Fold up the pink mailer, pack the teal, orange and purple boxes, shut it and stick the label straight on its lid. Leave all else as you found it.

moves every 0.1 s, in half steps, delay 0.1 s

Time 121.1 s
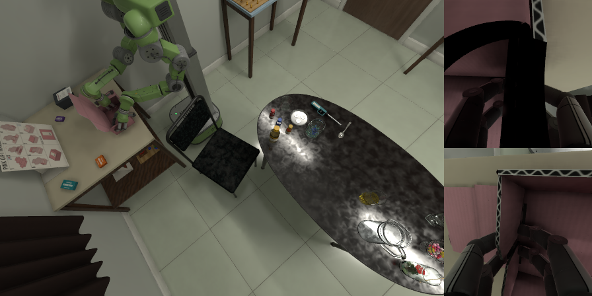C569 R258768442482597519565526429000t519493646i518505644m482505645r482493646e311709495 L286762391438564454560501420002t519510643i518491642m482491643r482509643e396726449

Li500499500m500499500r500501500
Lt500502500i500499500m500499500r500501500
Lt500502500i500499500m500499500r500501500
Lt500503500i500499500m500499500r500502500
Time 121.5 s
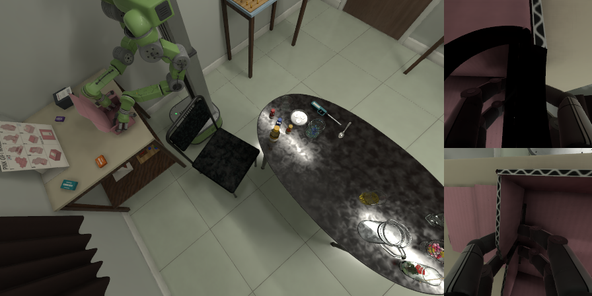C569 R260768441482597519566526429000t519493646i518505644m482505645r482493646e312709495 L288762390439564453561500421007t519511643i518488643m482488644r482511644e397726449

Lt500511501i500489501m500489501r500512501
Lt500512502i500485502m500484502r500514502
Lt500511502i500483502m500485502r500513502
Lt500506502i500487502m500493502
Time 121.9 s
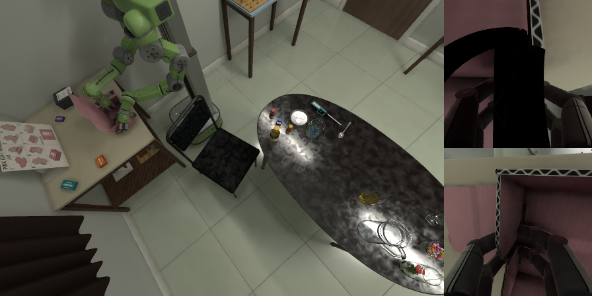C569 R260768441482597519566526429000t519493646i518505644m482505645r482493646e312709495 L288762390439564453561500421026t519521644i518479645m482479645r482519645e397726449

Li500491501r500504501
Lt500502501i500496501
Li500500501
L501498502i500502501
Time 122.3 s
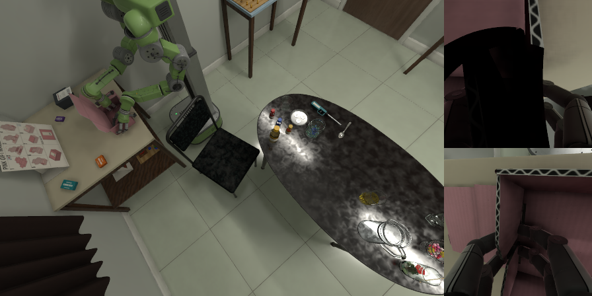C569 R260768441482597519566526429000t519493646i518505644m482505645r482493646e312709495 L288762390439564453561500421046t519527646i518465647m482472647r482527646e397726449

Li500504500
Li500506500
Li500507500
Li500507499
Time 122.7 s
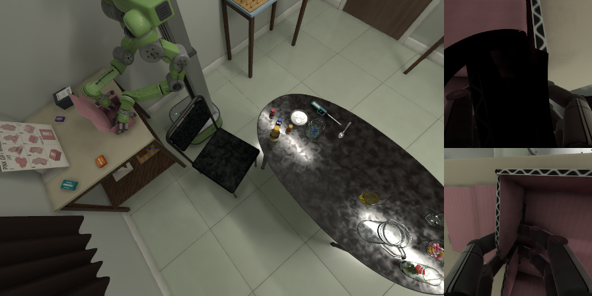C569 R260768441482597519566526429000t519493646i518505644m482505645r482493646e312709495 L288762390439564453561500421046t519528646i518466647m482472647r482527646e397726449

L503486501506500492500i500507499r500501500
L505464503518500477500i500507499
L508448506527500466500i500506499
L512448511531500460500i500505499
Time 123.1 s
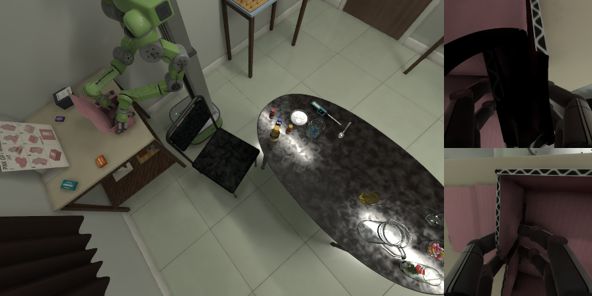C569 R260768441482597519566526429000t519493646i518505644m482505645r482493646e312709495 L288759390444571457561500421041t519528646i518471647m482472647r482528646e394724447

L519458519531500460500
L529470524531500460500i500504499
L525478525531500460500
L511476520530500458500i500502500
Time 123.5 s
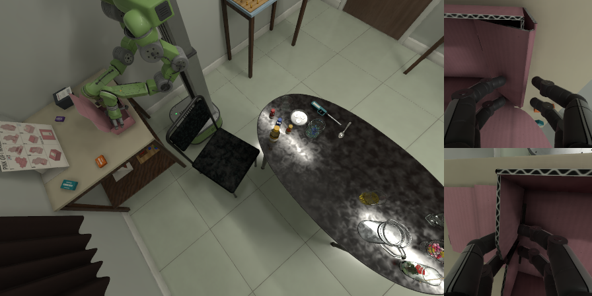C569 R260768441482597519566526429000t519493646i518505644m482505645r482493646e312709495 L293751394466591474561501421037t519528646i518474646m482472647r482528646e381716442

L490476520531500460500i500501500e408444457
Re500508500 L467480528531500460500i500498500e397440456
L463492527524502471500t499499500i500497500e415454467
L480508517512502485500i500496501e459480484
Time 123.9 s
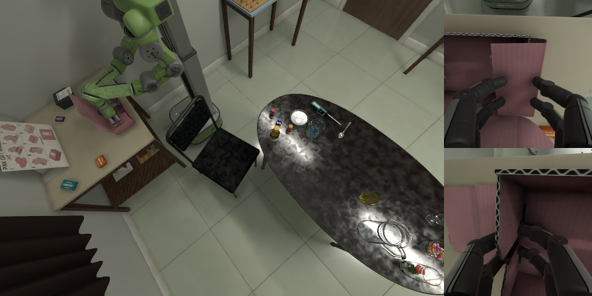C569 R260768441482597519566526429000t519493646i518505644m482505645r482493646e312709495 L292747399493600495562500421036t519528647i518476646m482472647r482528646e364704434

R501502504 L498518507
L503522503
L503522501
Rt499530478i501464475m501463474r501544465 L503528501500500500500r500500501
